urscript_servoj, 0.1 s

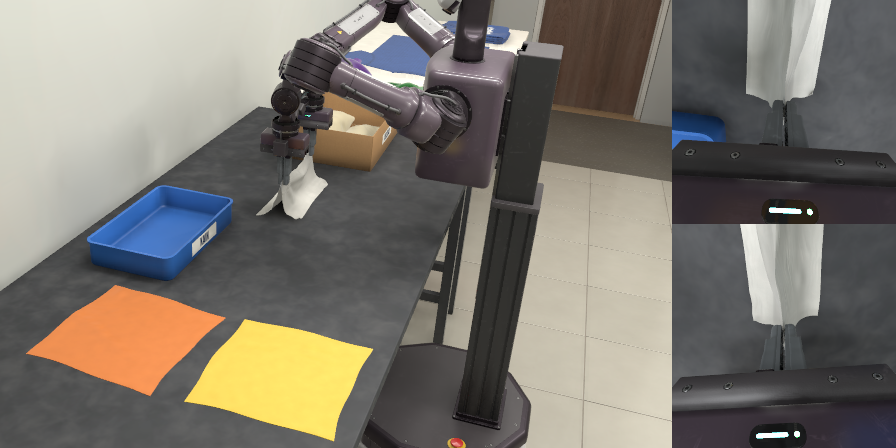R joints 122 23 -119 106 -67 23 77, 457 -84 100, 0 0 -100, 100 6 0, 2. L joints 121 32 -118 111 -70 20 79, 449 128 100, 0 0 -100, -100 -5 0, 2. Torso joints 635. Base. Camera -145 1721 845, 24 -86 -45, -95 -30 6
servoj([2.1232, 0.4014, -2.0834, 1.8515, -1.1634, 0.4034, 1.3466]) # right
rq_move(249) # right
servoj([2.1137, 0.5578, -2.0678, 1.9324, -1.2292, 0.3500, 1.3756]) # left
rq_move(250) # left
set_torso([0.635])
set_base([0.000, 0.000, 0.0000])

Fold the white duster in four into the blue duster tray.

servoj([2.1590, 0.3714, -2.0793, 1.7893, -1.1814, 0.4654, 1.2539]) # right
rq_move(255) # right
servoj([2.1578, 0.5702, -2.0559, 1.9283, -1.2601, 0.3945, 1.4163]) # left
rq_move(255) # left
set_base([0.000, 0.000, 0.0001])
